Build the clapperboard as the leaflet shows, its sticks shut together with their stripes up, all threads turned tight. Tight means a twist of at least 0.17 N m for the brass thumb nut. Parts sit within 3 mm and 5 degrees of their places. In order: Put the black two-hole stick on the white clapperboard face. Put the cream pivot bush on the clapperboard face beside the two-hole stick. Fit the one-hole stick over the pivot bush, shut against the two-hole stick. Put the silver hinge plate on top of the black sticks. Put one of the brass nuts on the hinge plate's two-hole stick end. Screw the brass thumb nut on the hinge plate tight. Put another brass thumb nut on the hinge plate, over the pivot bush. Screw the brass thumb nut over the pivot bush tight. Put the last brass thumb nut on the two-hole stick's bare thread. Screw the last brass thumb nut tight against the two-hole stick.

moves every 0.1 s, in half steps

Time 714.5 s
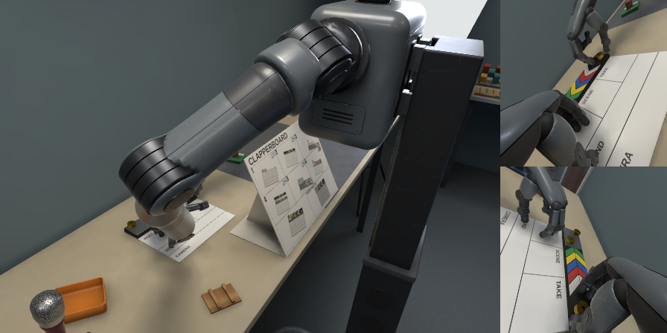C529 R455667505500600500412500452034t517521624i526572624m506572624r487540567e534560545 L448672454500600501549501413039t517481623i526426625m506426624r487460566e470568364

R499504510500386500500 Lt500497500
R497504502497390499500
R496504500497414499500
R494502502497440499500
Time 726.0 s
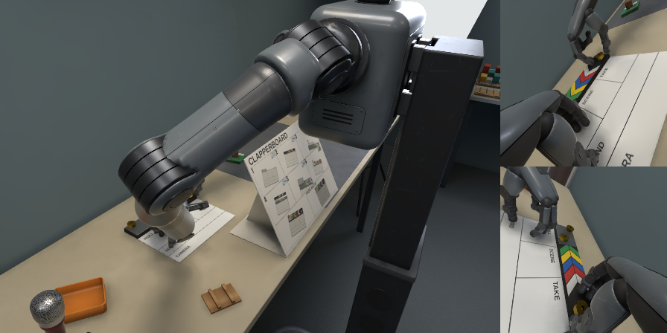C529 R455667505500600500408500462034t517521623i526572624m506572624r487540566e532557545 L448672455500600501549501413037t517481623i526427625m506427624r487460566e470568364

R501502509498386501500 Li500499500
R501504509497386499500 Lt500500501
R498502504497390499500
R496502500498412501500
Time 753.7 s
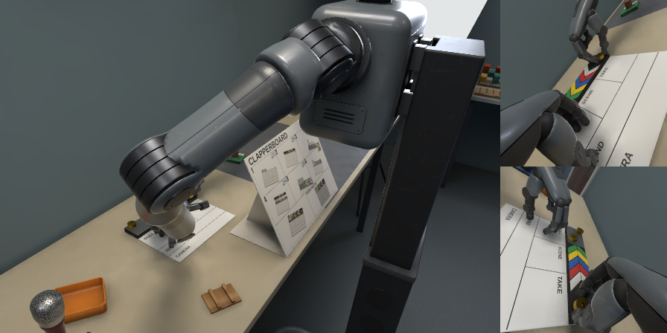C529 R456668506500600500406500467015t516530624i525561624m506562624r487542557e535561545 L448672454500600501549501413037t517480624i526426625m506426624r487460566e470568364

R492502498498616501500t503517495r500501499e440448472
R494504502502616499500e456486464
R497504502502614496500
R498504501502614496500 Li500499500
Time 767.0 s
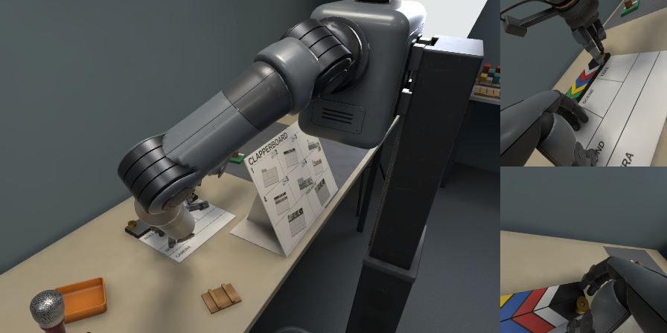C529 R456668506500600500485500599050t517514623i527580625m506581625r487540566e522568522 L448672454500600500549500413042t517480623i527420624m506423624r487460559e470567364

R498482501e495484510 L501488494t500504501r500499502
R501476502500496500500 L500474496t500505501i500500501m500498501r500501508
R504470507500492500500 L500464496r500501507
R509462514500482500500 L496456486i500499500
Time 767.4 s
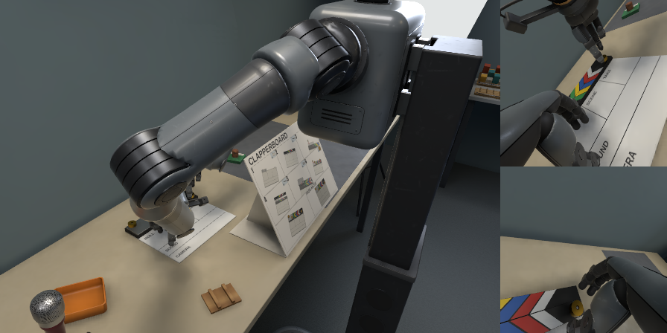C529 R456663506500600500482500598050t517514623i527580625m506581625r487540566e521565526 L448667453500600500549500413048t517485624i527421625m506421624r487460565e468563362

R512452523500472500500 L492448476
R516446530500462500500e519442568 L490440469
R517442532500456500500e525432569 L488436463
R517444532500458500500e530436564 L487438461
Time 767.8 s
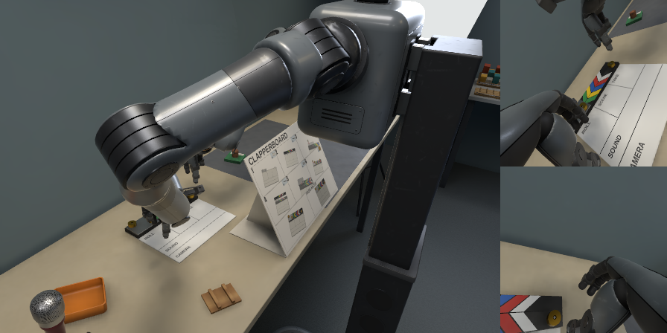C529 R459651512500600500457500590050t517514623i527580625m506581625r487540566e525553540 L446655446500600500549500413049t517486624i527420625m506420625r487460567e468551355

R515452528499462498500e530444552 L488446465
R512466519499472498500 L491460475
R507478512500482500500 L495476484
L497490492
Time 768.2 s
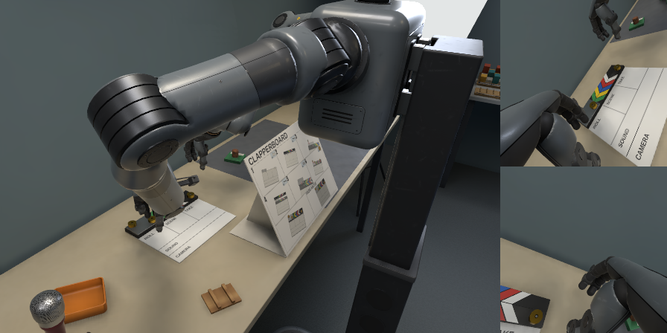C529 R462643516500600500438500579050t517514623i527580625m506581625r487540566e531544549 L444645441500600500549500413049t517486624i527420625m506420625r487460567e469542351

R499498503
hold
hold
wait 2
R503500501
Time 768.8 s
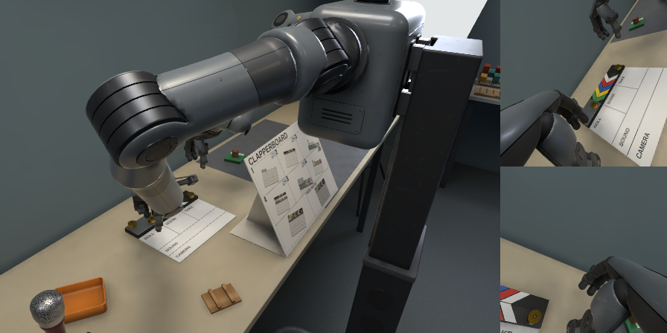C529 R462643517500600500438500578050t517514623i527580625m506581625r487540566e531543549 L444645440500600500549500413049t517486624i527420625m506420625r487460567e469541350

L502498499
hold
hold
hold
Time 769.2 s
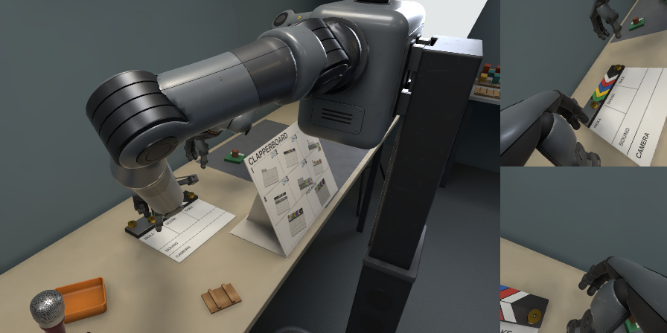C529 R462643517500600500438500578050t517514623i527580625m506581625r487540566e531543549 L444645440500600500549500413049t517486624i527420625m506420625r487460567e469541350

hold
hold
hold
hold
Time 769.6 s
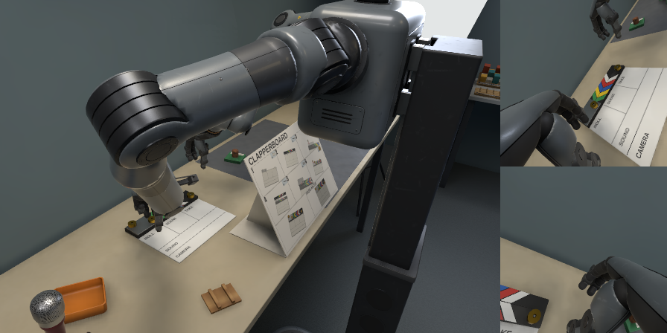C529 R462643517500600500438500578050t517514623i527580625m506581625r487540566e531543549 L444645440500600500549500413049t517486624i527420625m506420625r487460567e469541350

hold
hold
hold
hold
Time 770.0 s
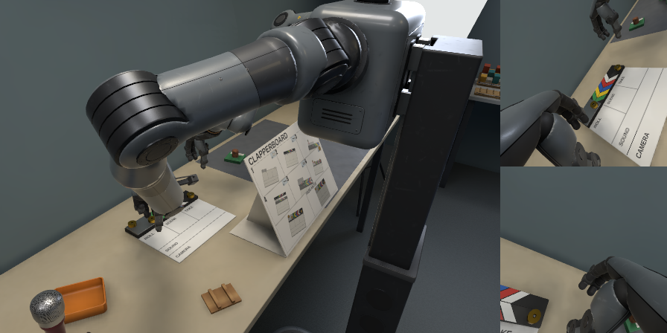C529 R462643517500600500438500578050t517514623i527580625m506581625r487540566e531543549 L444645440500600500549500413049t517486624i527420625m506420625r487460567e469541350

done
